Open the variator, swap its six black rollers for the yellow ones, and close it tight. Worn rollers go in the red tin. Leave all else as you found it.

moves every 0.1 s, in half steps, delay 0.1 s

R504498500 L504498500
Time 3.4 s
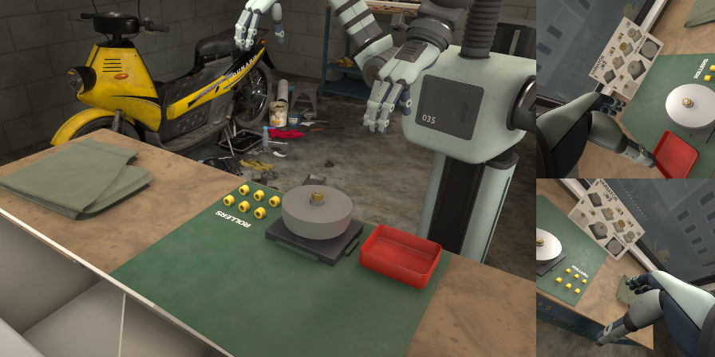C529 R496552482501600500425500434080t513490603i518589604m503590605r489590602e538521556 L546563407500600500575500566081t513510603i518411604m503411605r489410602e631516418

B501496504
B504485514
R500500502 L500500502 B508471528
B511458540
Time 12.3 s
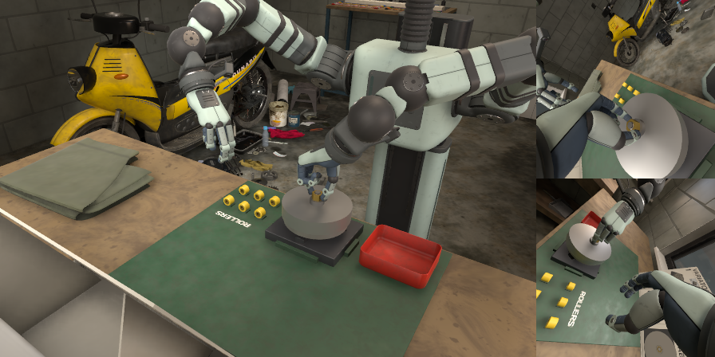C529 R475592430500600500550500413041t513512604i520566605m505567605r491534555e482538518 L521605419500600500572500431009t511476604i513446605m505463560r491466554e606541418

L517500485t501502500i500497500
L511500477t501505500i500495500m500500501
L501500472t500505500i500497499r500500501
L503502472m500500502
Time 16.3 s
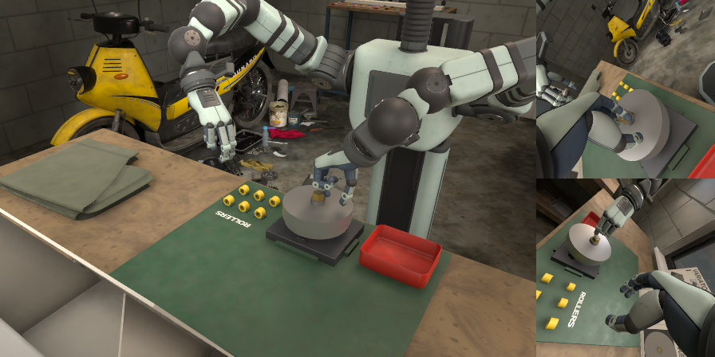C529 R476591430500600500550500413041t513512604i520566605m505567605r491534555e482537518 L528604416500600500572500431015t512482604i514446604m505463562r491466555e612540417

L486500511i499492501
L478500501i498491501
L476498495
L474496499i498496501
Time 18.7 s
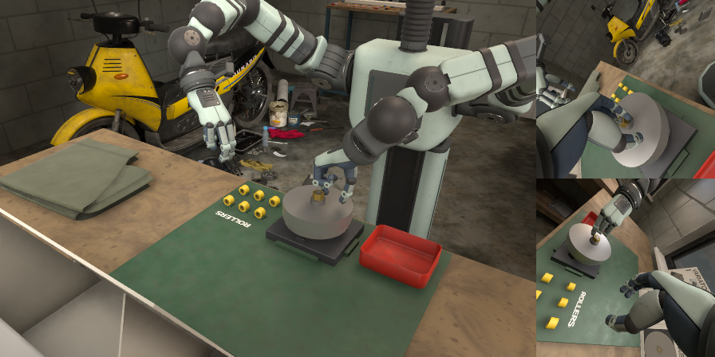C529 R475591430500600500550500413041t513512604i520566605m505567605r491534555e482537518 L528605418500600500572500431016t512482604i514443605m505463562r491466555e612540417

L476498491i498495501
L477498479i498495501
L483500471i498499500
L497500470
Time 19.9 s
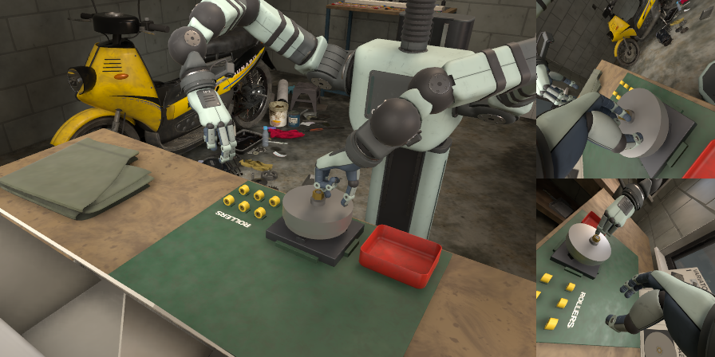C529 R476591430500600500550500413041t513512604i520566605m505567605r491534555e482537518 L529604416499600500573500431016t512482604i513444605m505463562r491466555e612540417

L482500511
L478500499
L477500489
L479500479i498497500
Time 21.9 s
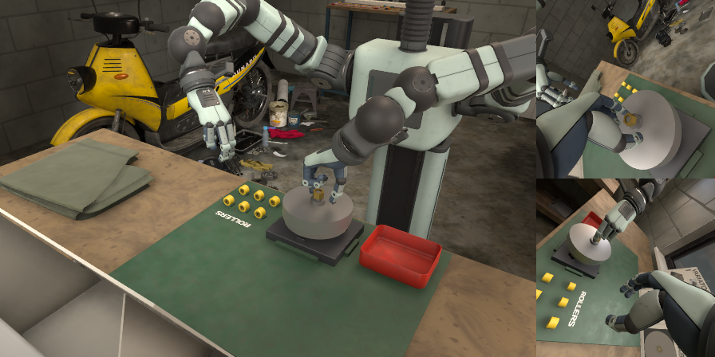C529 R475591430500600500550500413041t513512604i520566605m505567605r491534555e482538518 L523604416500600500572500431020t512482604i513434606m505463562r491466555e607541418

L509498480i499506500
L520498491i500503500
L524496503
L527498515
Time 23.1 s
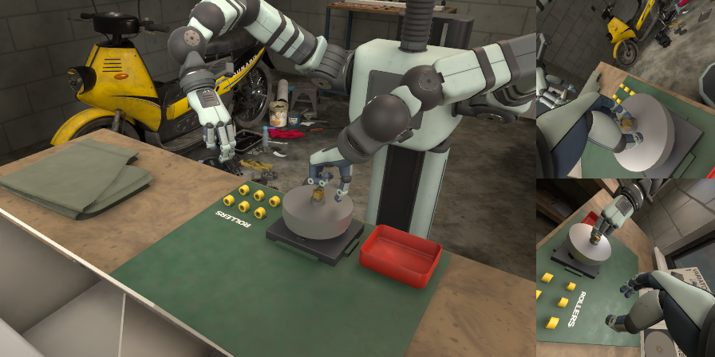C529 R476591430500600500550500413041t513512604i520566605m505567605r491534555e482538518 L526604418500600500572500430018t512482604i514440605m505463562r491466555e610540418

L476500505
L488498511
Li500501500
hold
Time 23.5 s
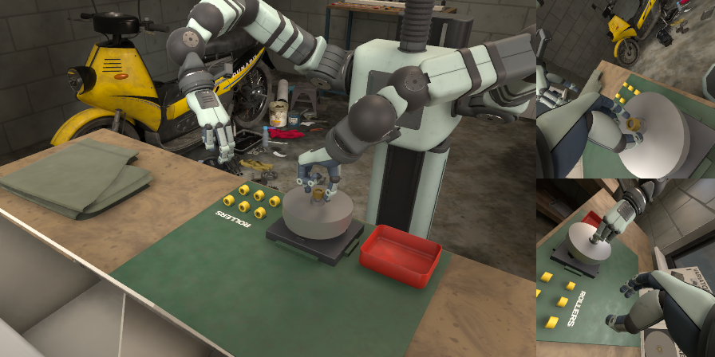C529 R475592430500600500550500413041t513512604i520566605m505567605r491534555e482538518 L521604419500600500572500431018t512482604i512438605m505463562r491466555e606541418

Li500501500
L502500500500498500500t500499500i500502500
L502498500500488500500t500496500i500505500e506508492
L502496502500478500500i500505500
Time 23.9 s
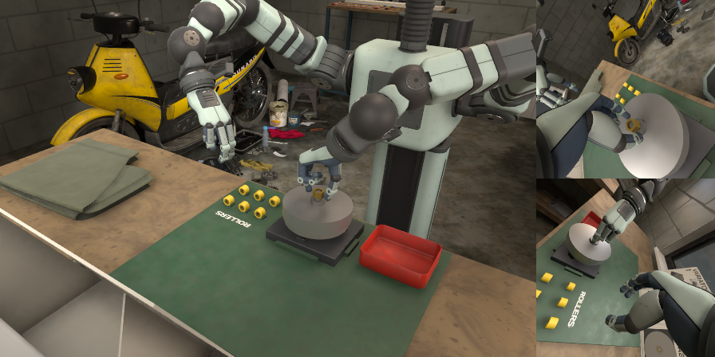C529 R475592430500600500550500413041t513512604i520566605m505567605r491534555e482537518 L522604419500600500573500432017t512481604i513439605m505463562r491466555e606540418

L504496502t500496500i500505500
L504498502500494500500t500497500i500505500
Lt500497500i500505500
Lt500497500
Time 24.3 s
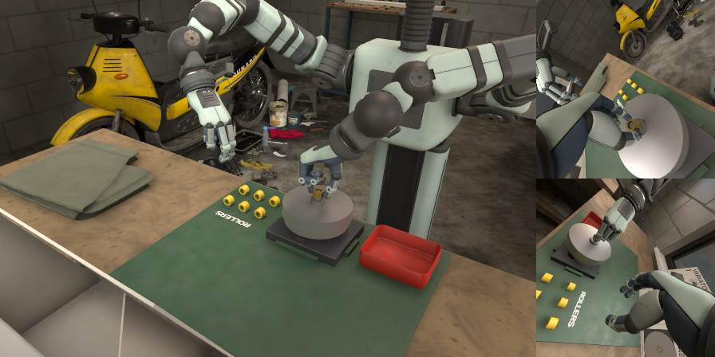C529 R475591430500600500550500413041t513512604i520566605m505567605r491534555e482537518 L522604419500600500579500439010t513477604i513445606m505463562r491466555e608541417

Lt500497500i500501500
L502498502500492500500i501505499
L502498502500452500500t501493498i502510497m500500498r500500498
L502498502500410500500t501488496i502515495m500500497
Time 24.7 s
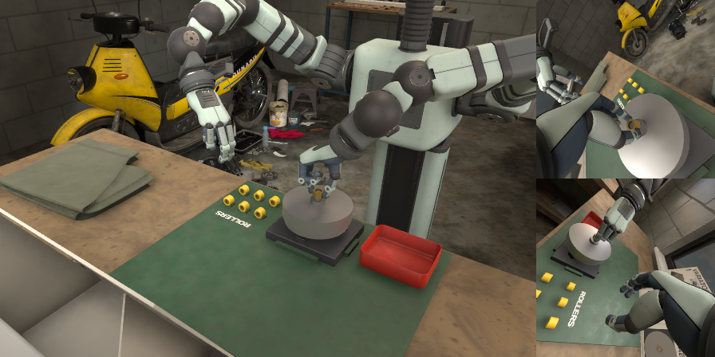C529 R475592430500600500550500413041t513512604i520566605m505567605r491534555e482537518 L522603419500600500583500444008t513476605i513447606m505463562r491466555e609541417

L504498502500388500500t501487496r500500497
L504498502500384500500t501486496i502514495m500500497
L502498502500384500500r500500498
L502498502500384500500m500500497r500500498e436466547
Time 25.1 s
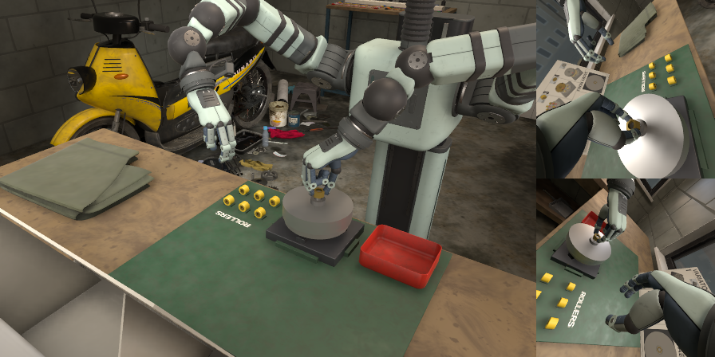C529 R475591430500600500550500413041t513512604i520566605m505567605r491534555e482537518 L522603419500600500598500520006t512474604i513448605m505463559r491466552e614536419

L502498502500384500500r500500498
L502498502500382498500
L502498502500382498500t502487496m500500498r500499498e383478606
L502496502498390498500e392482625
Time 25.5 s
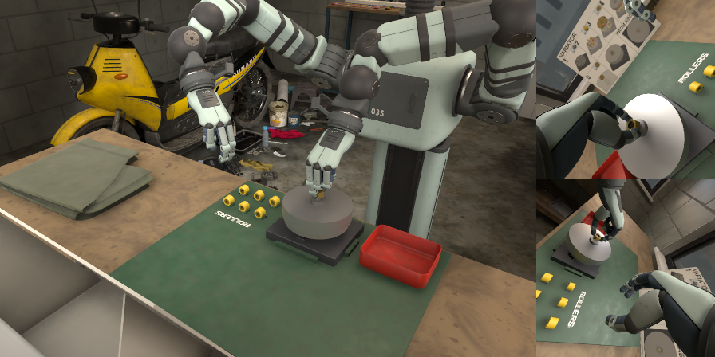C529 R475592430500600500550500413041t513512604i520566605m505567605r491534555e482537518 L522603419500600501550499587006t512475604i513448605m506463556r491466550e598530431

L502478502498430500500
L504464498m500500498r500499498e482488545
L513464473500512500500e524482497
L521472445500536500500
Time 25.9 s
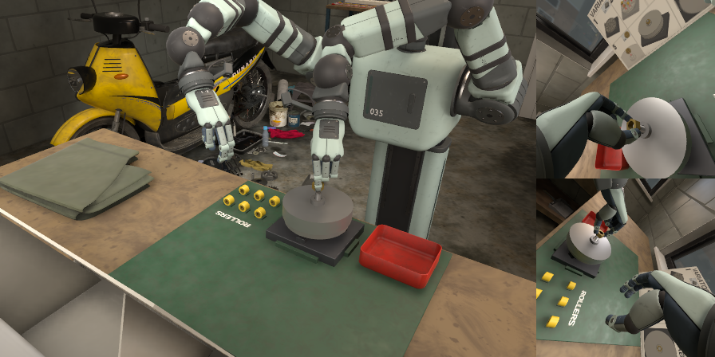C529 R475592430500600500550500413041t513512604i520566605m505567605r491534555e482538518 L522599418500600500512500599006t513475604i513448605m506463554r491465548e585526448

L526488423500560500500
R506500500 L528502413500578500500
R522502497500504500500 L530508408500586500500
R546502490500512500500 L532510406500588502500
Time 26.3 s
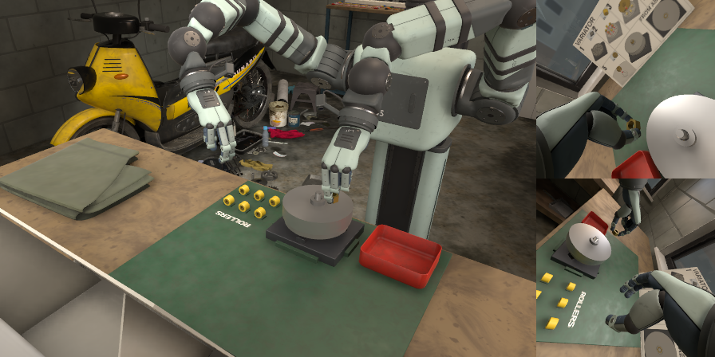C529 R476592430500600500550500413041t513512604i520566605m505567605r491534555e482537518 L527597402500600500555500584006t513475604i513448605m506463553r491464547e601523437

R579506482500528502500e500500502 L530520410500588502500
R609510477500546502500 L528536419498588502500
R625512472498556502500 L521560441498588502500
R629510470498560500500 L514580463498586500500
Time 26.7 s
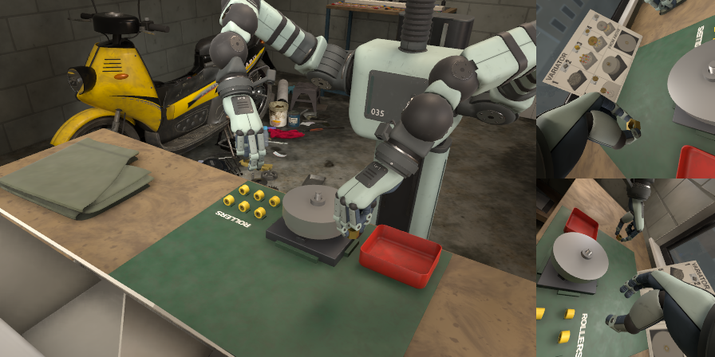C529 R494594426500600501527501404041t513512604i520566605m505567605r491534555e483537519 L532603384500600500594500535006t513475604i513448605m506463553r491464547e617532421

R625510470498560500500 L507592486500576500500
R611512475498554500500 L504592498500562500500
R579518482498536500500e551488439 L502572502500536502500
R544522492498518500500 L500546504t501490497i502511497m500499499
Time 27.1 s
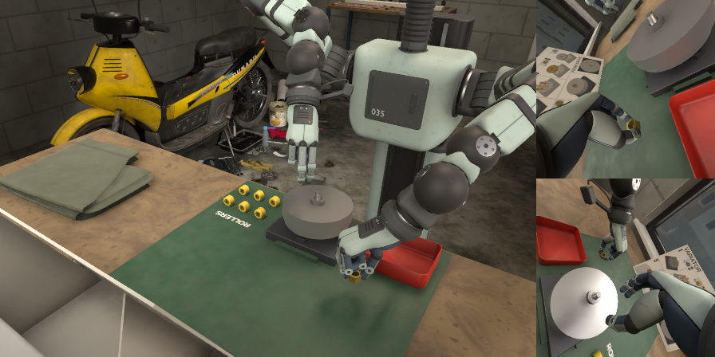C529 R519596419500600500488500401041t513512604i520566605m505567605r491534555e494530508 L533622380500600500599500485006t513475604i513448605m506463553r491464547e614547413

R516516501 L498522504498502500500t500497499i500504499m500500499
R502506504500502500500 Lt500501500i500499500m500501500
L498498504m500501501
Li500499500
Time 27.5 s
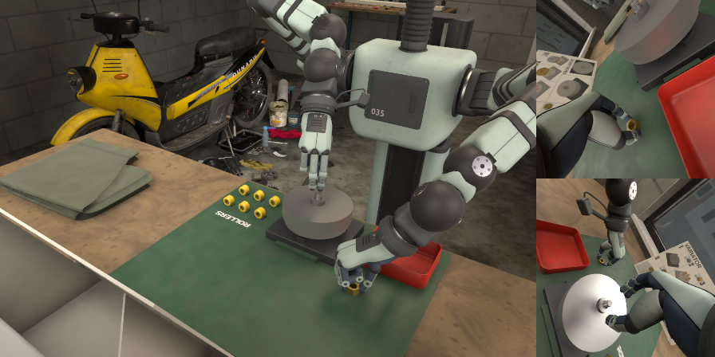C529 R522599419500600500483500401041t513512604i520566605m505567605r491534555e498530503 L533626380500600500598500482009t513476604i513447606m506463553r491464547e612551411

R502498502 Lt500501500i500499500
L500494502500498500500t500503500i500497500
L500480504t500506500i500494500m500500502r500501502
L504460504t500505500m500500504r500501504
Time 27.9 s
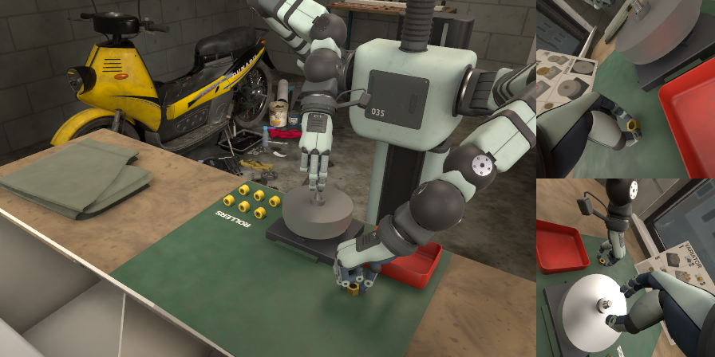C529 R522599419500600500483500401041t513512604i520566605m505567605r491534555e498530503 L533625380500600500599500483011t513478604i513445606m506463554r491464547e612550411

L520434501t500502500m500500505r500502505
L540414496m500500505r500501505
L558408495m500500505r500501504e553460514
L564416497r500500503
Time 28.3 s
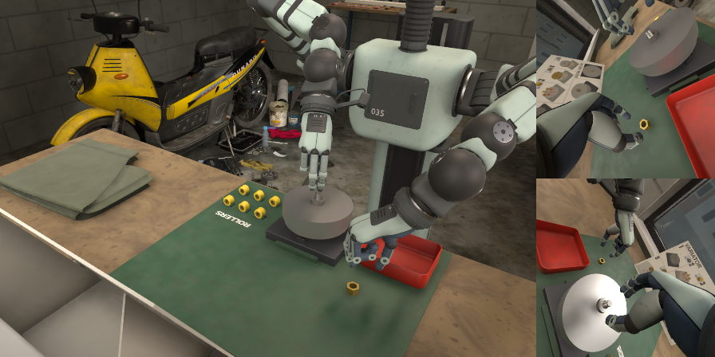C529 R522599419500600500483500401041t513512604i520566605m505567605r491534555e498530503 L538611380500600500599500483017t513481604i513440606m506464559r491466553e617543414

L554436497
L536458498
L516480499
R498500502 L504492502
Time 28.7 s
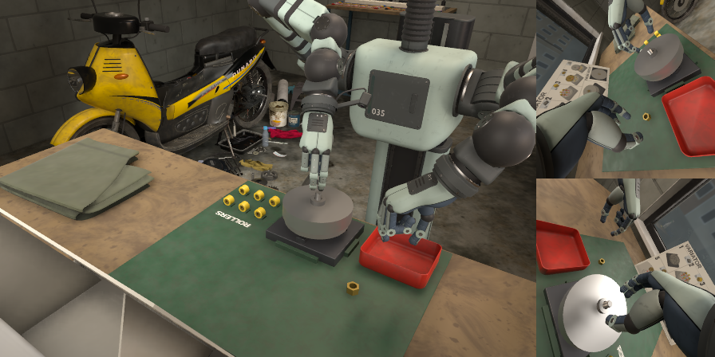C529 R523599419500600500483500401041t513512604i520566605m505567605r491534555e498530503 L548599379500600500599500483017t513481604i513440606m506464562r491466555e627537417

hold
hold
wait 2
R498498504
L496498504
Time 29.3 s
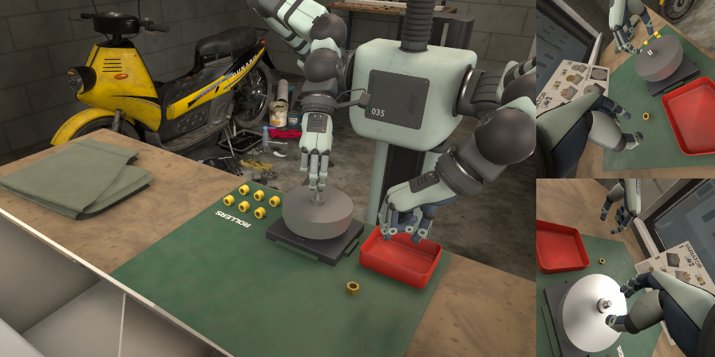C529 R522599419500600500483500401041t513512604i520566605m505567605r491534555e498530503 L549599379500600500599500483017t513481604i513440606m506464562r491466555e628536417

R498498504
hold
hold
hold
R506520498t500501500
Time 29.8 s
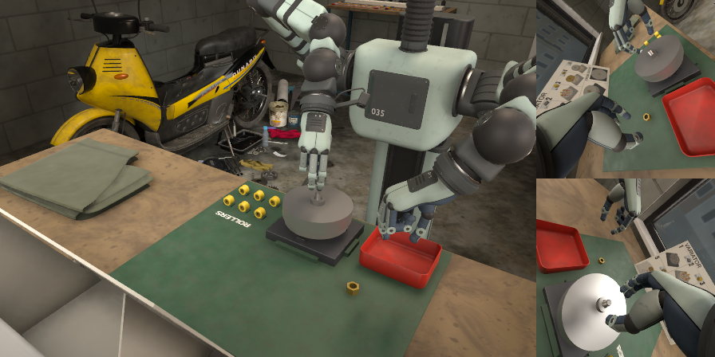C529 R522599419500600500483500401041t513512604i520566605m505567605r491534555e498530503 L548599379500600500599500483017t513481604i513440606m506464562r491466555e627536417

R508540496t500508500i500497500m500497500
R506548496t500501500i500499500m500499500
R502542500500500498500t500505500i500498500m500498500
R502526502t501514497i500493499m500493498r500501498
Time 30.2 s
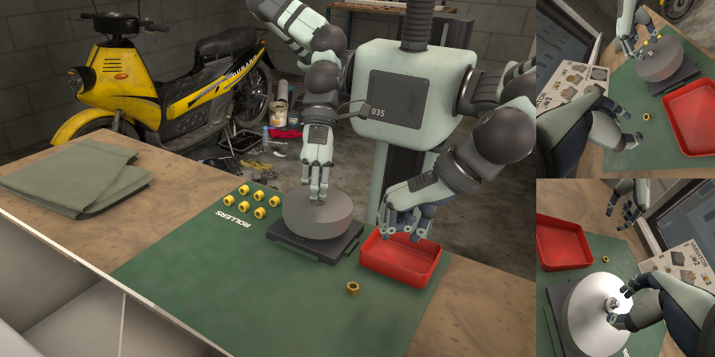C529 R523606418500600500483500401036t513516604i520565605m505565605r491534555e498532500 L548599379500600500599500483017t513481604i513440606m506464562r491466555e627536417

Rt500502500i500498500m500498500r500500501
Rt500503501i500495501m500495501r500500501
Rt500495501i500495501m500495501
Ri500491500m500491500
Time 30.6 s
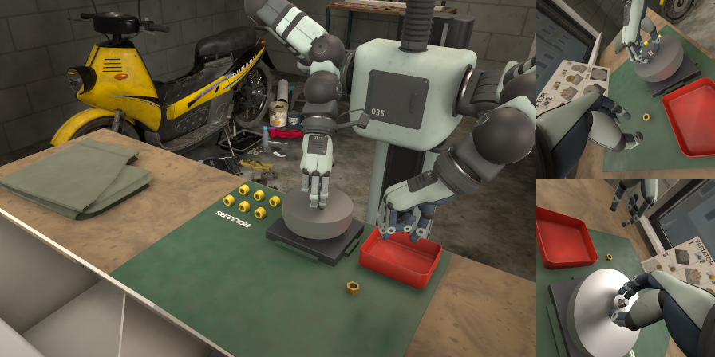C529 R523609418500600500483500401028t513520604i520561605m505561605r491534555e497534499 L548599379500600500599500483017t513481604i513440606m506464562r491466555e627536417

Rt500497500i500494500
Ri500494500m500501500
Rt500507499i500497499m500498499
Rt501519496i499492497m500492497r500500498
Rt502528490i498487494m499486494
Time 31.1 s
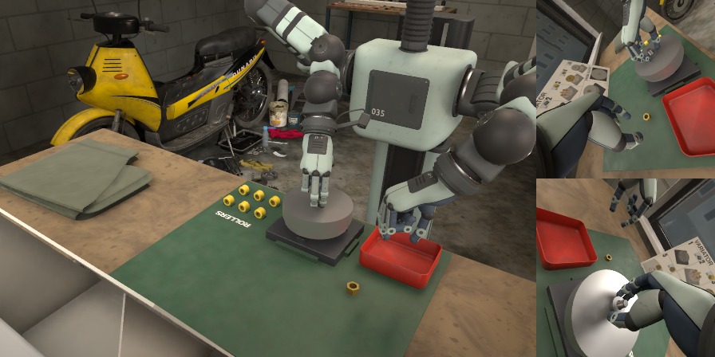C529 R523609417500600500483500401024t513518604i520554606m505556605r491534556e497534499 L548599379500600500599500483017t513481604i513440606m506464562r491466555e627536417

Rt502525491i498486495r500500497
Rt501519494i498489497m499490496
Rr500500498 L500498502
R498500504t501518494r500500498
R498502504t502521493i499488496m500489496r500500498
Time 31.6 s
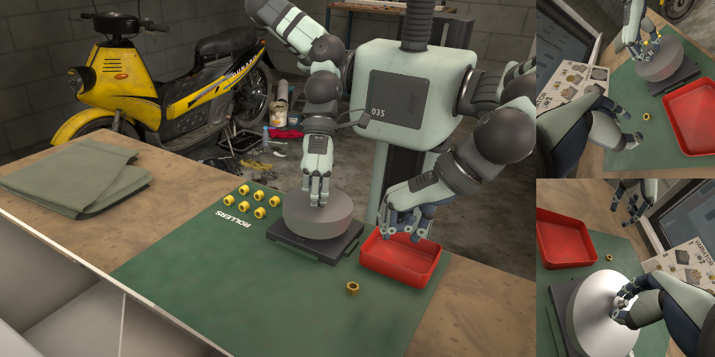C529 R524609418500600500483500401020t513522604i519554605m505555605r491534552e497534499 L548599379500600500599500483017t513481604i513440606m506464562r491466555e627536417

R498504504t502524491i499486495m500487495r500500498
R498506504t502527489i498485494m500486494r500500498
R500508504r500501498
Rr500501498
R498506504r500501498
R498502504
R498496504
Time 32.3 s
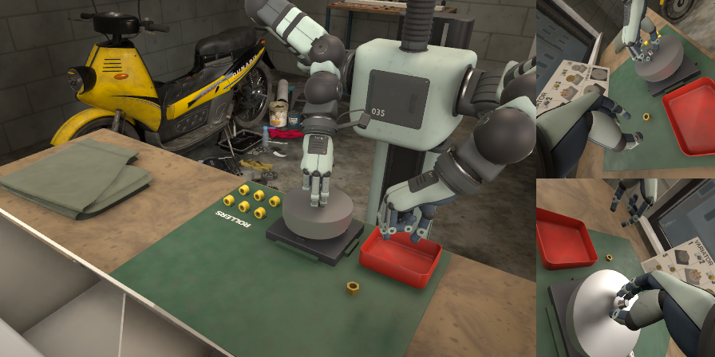C529 R524609418501600500483500401019t513522604i520553605m505555605r491535548e497534499 L548599379500600500599500483017t513481604i513440606m506464562r491466555e627536417

R498486504i498486495r500501499
R500476504
R500466504
R500462504
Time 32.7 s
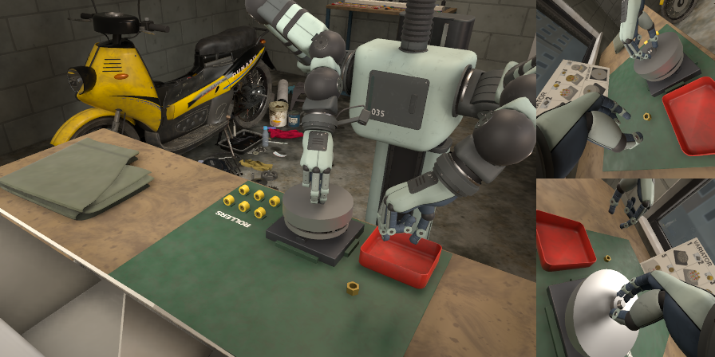C529 R523606418500600500483500401019t513522604i520553605m505555605r491536547e498533500 L548599379500600500599500483017t513481604i513440606m506464562r491466555e627536417

R500444504
R496428502t502524491i498487495m499487494
R480430499t502527490i498486495m499486494e503486518
R456450494
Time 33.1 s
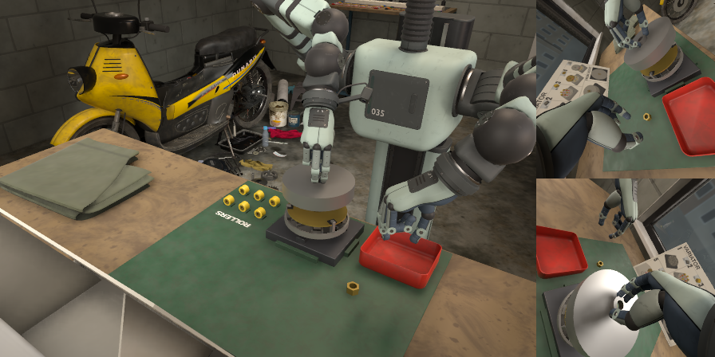C529 R523595418500600500483500401019t513522604i520553605m505555605r491536547e500528503 L548599379500600500599500483017t513481604i513440606m506464562r491466555e627536417

R419478488
R391500481
R377510480
R373512480
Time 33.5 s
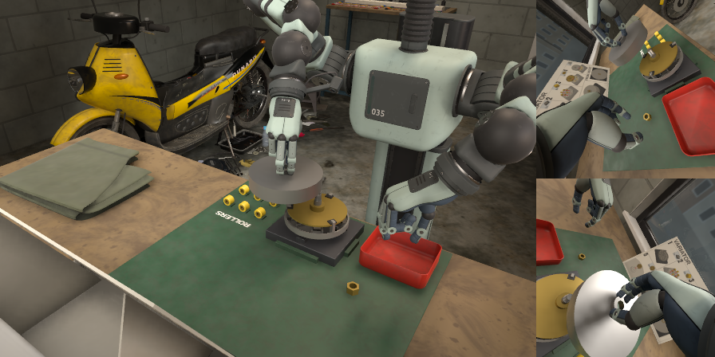C529 R504591414500600500483500401018t513522604i520553605m504555605r491536547e496530506 L548599379500600500599500483017t513481604i513440606m506464562r491466555e627537417

R375512480
R377512480m501485493
R387516481
R405528485500500500500
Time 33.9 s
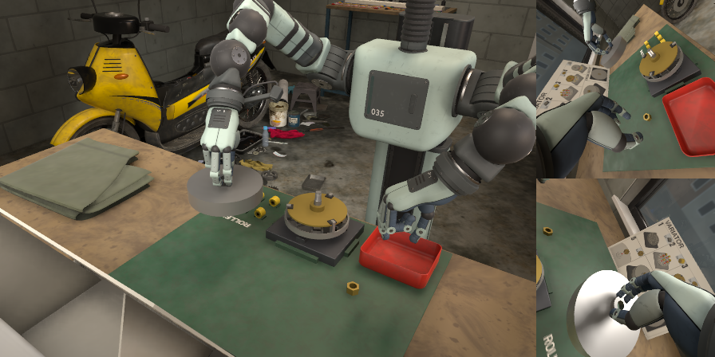C529 R478594409500600500483500401018t513522604i520552605m505555605r491536547e491536504 L548599379500600500599500483017t513481604i513440606m506464562r491466555e627536417

R441560491
R476590495
R496598500
R502588502e478552491
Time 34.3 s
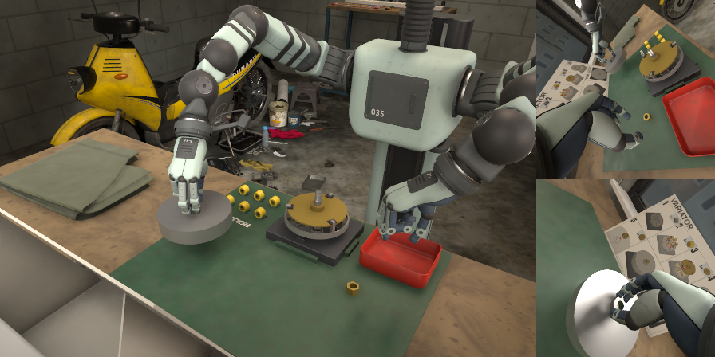C529 R467609407500600501483501401019t513522604i520552605m505555605r491536547e488545499 L548599379500600500599500483017t513481604i513440606m506464562r491466555e627536417

R502564504
R502542504t502521493i498491497m499489495
R502516502t500507498i499497499m500496498
R502504502500502500500t500499500i500501500m500501500
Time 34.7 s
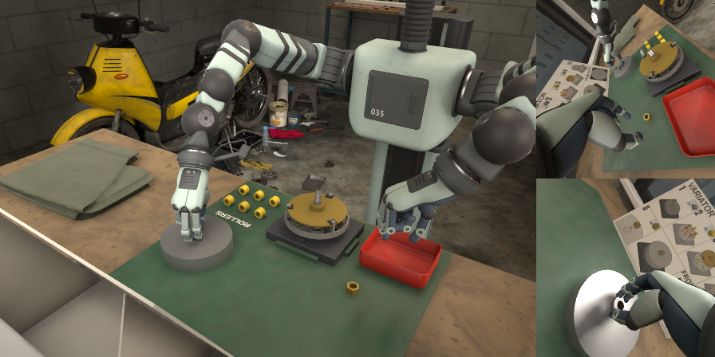C529 R467622407500600500483500401019t512522604i520552605m505555605r491536547e484553498 L548599379500600500599500483017t513481604i513440606m506464562r491466555e627536417

hold
R502500502500500500500i500501500m500501500
Rt501500500i500501500m500501500
R502498504t501498500i500503500m500503500
R502484504t501494500i500509500m500507500r500499502
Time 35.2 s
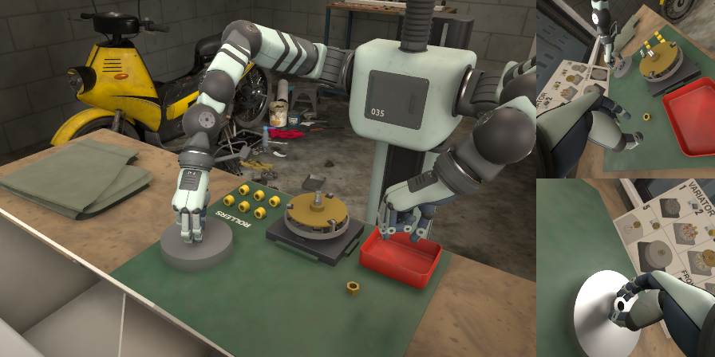C529 R467622407500600500482500402023t512519604i520554605m505557605r491536547e484553498 L548599379500600500599500483017t513481604i513440606m506464562r491466555e627536417

R502466502t500491500i500514500m500509500r500498505
R506440504t500493500i500510500r500498506
R516422507t500497500r500499505
R549428512r500500504
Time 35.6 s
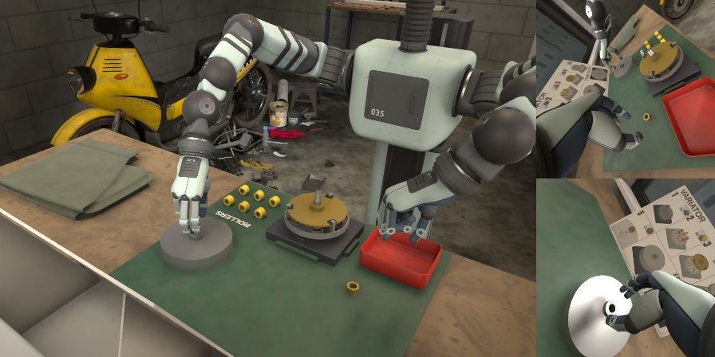C529 R467613407500600500482500402042t513512604i520567605m505566605r491534552e485550499 L548599379500600500599500483017t513481604i513440606m506464562r491466555e627536417

R581448518
R603464523
R613474525
R619480524
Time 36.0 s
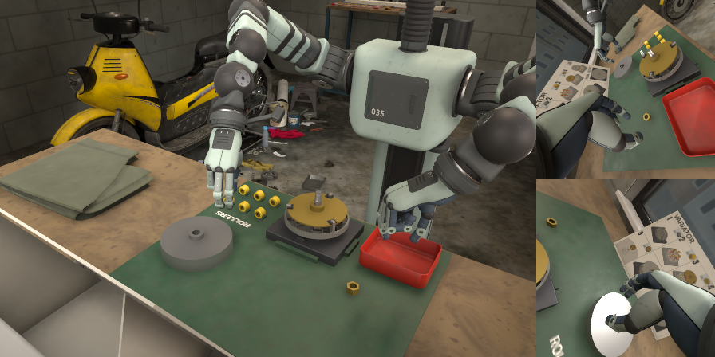C529 R485603410500600500483500402042t513512604i520567605m505567605r491534555e488540503 L548599379500600500599500483017t513481604i513440606m506464562r491466555e627536417

R619482524e524474497
R619482524e528476493
R613484523e533476486
R597494519500500500500
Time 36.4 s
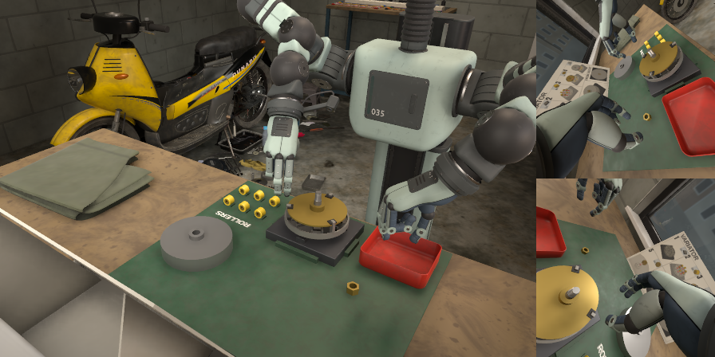C529 R510599415500600500482500402042t513512604i520567605m505567605r491534555e493534504 L548599379500600500599500483017t513481604i513440606m506464562r491466555e627537417

R575506516
R543522512
R516530505
R500522502
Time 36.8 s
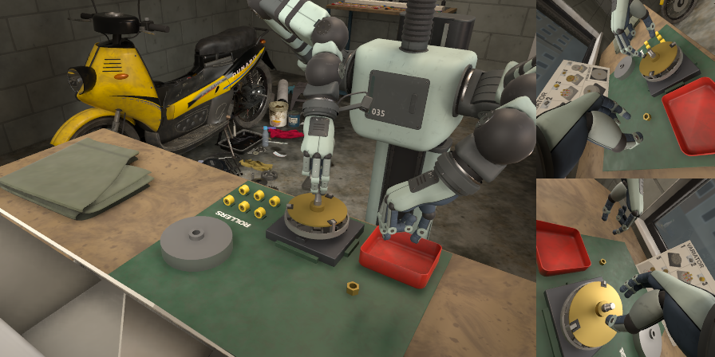C529 R524602418500600500482500402042t513512604i520567605m505567605r491534555e498531501 L548599379500600500599500483017t513481604i513440606m506464562r491466555e627537417

R498508502
hold
hold
R500516504498500502500t500502500i500499500m500498500
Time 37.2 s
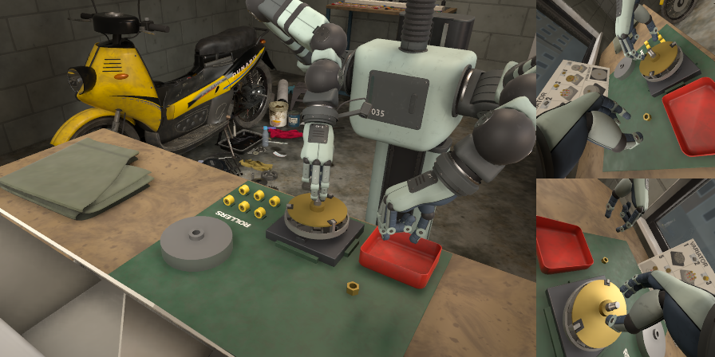C529 R523604418501600500482500402042t513512604i520567605m505567605r491534555e498532500 L548599379500600500599500483017t513481604i513440606m506464562r491466555e627537417

R498534502498498502500t500505500i500498500
R498540502t501514498i499493500m500494499r500500499
R498534502t500502500i500498500m500498500r500500501
R500520504t500502500i500496500m500496500
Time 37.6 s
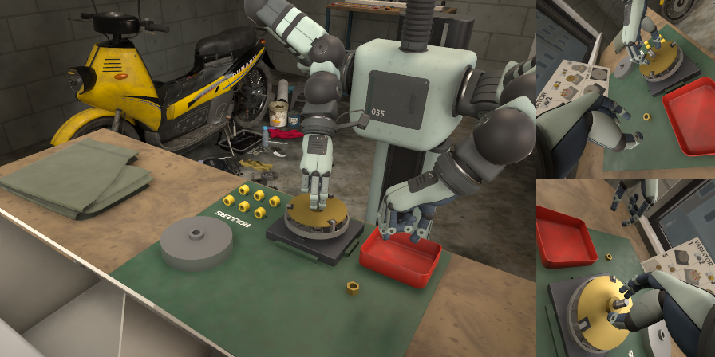C529 R523610418500600500483500401031t513520604i520563605m505563605r491534555e497534499 L548599379500600500599500483017t513481604i513440606m506464562r491466555e627537417

R500508504t499502501i500495500m500494500r500500501
Rt500498500i500491500m500490500
Rt500497500i500489500m500489500
Rt500507498i500498499m500498499r500500499
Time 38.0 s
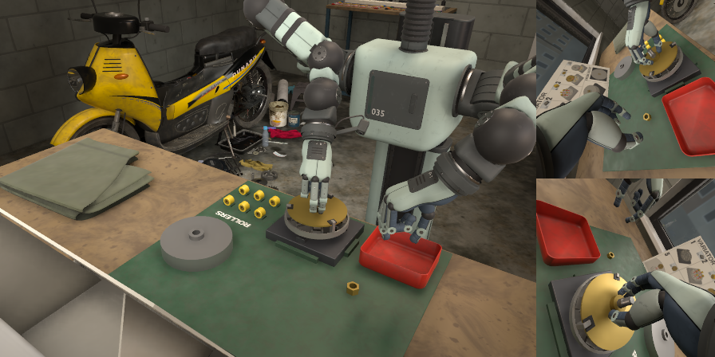C529 R523612418500600499483499401025t513519604i520557605m505557605r491534556e496535498 L548599379500600500599500483017t513481604i513440606m506464562r491466555e627537417

Rt501520495i499495498m500494497r500500497
Rt503531490i498491496m499490494
Rt503528490i498488496m499488494
Rt503527489i498486495m499485493r500500498
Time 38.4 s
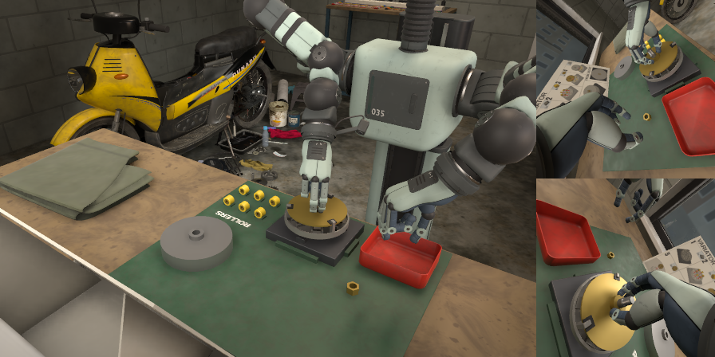C529 R523612418500600500483499401020t513523604i519556605m505556605r491534553e496535498 L548599379500600500599500483017t513481604i513440606m506464562r491466555e627537417

Rt502527489i498485495r500500498
R500500502m500485494r500500498
R500502502r500500498
R500504502
R500506502r500501498
hold
R500504502
R500500502i499486495r500501498
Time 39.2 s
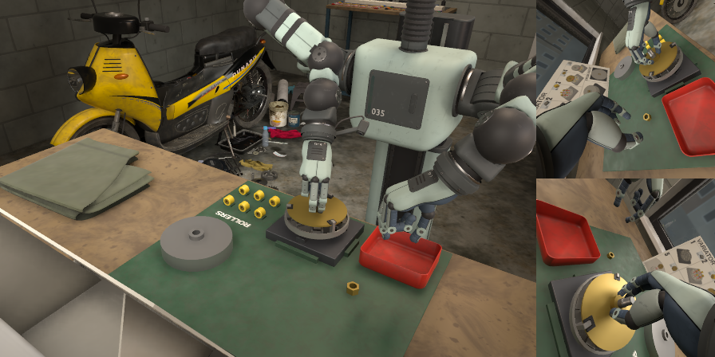C529 R523612418500600499483499401019t513523604i519555605m504555605r491535549e496535498 L548599379500600500599500483017t513481604i513440606m506464562r491466555e627537417

R500494502
R500486502
R502476504
R502470504
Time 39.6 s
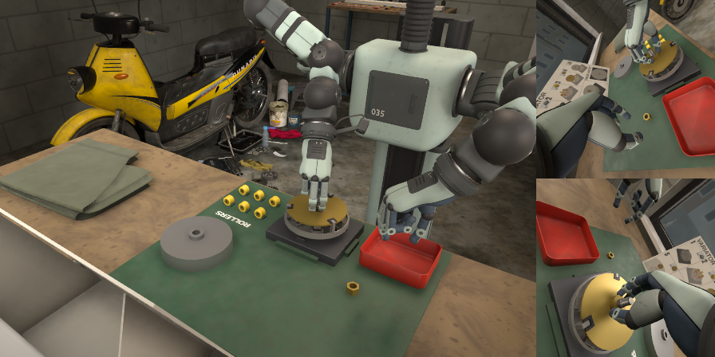C529 R523611418500600500483500401019t513523604i520555605m504555605r491536547e497535498 L548599379500600500599500483017t513481604i513440606m506464562r491466555e627537417

R502464504
R500452502e504488510
R498442500e506486510
R487444489
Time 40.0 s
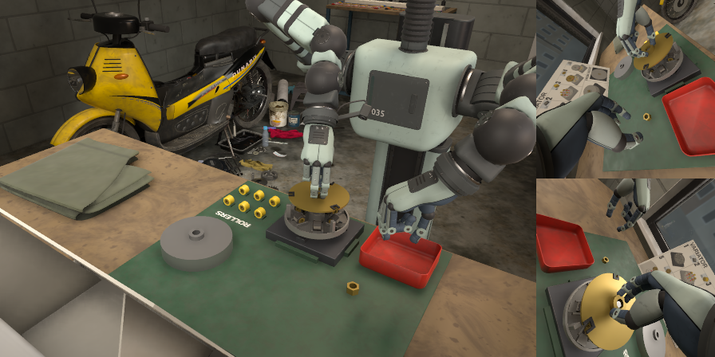C529 R523603418500600500483499401019t513523604i520555605m504555605r491536547e498532500 L548599379500600500599500483017t513481604i513440606m506464562r491466555e627537417

R475454471
R455480446
R438502425
R428516413
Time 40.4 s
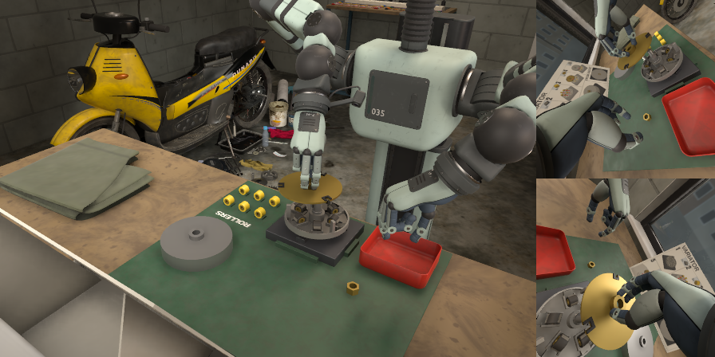C529 R516596409500600500483500401019t513523604i520555605m504555605r491536547e500531499 L548599379500600500599500483017t513481604i513440606m506464562r491466555e627537417

R428518411
R438526425
R451538442t502528488m500486494
R472568467
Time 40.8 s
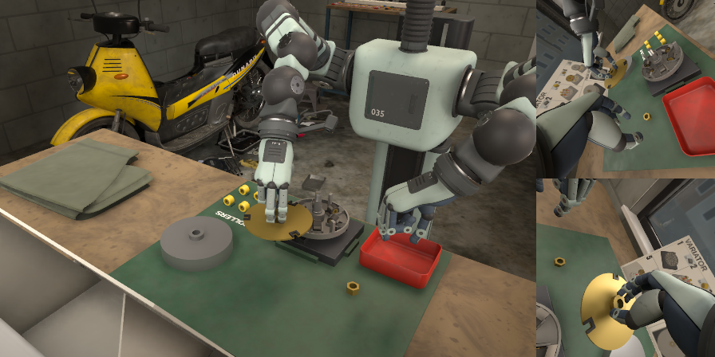C529 R502602391499600500483500401019t512523604i520555605m504555605r491536547e504540487 L548599379500600500599500483017t513481604i513440606m506464562r491466555e627536417

R489594488
R498598502
R498580504e483552485
R500554504
